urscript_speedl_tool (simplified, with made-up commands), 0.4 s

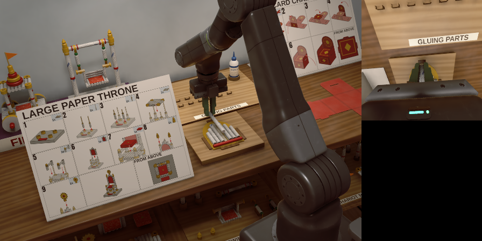R 33 786 1190, 0 100 0, 94 0 34, 11. Base. Camera 1628, -4 56 82, 100 8 0

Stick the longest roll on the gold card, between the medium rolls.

speedl(in_tool([-0.034, 0.004, 0.009, 0.00, 0.00, 0.00]), a=5)
rq_move(236)
set_base([0.000, 0.000, 0.000])
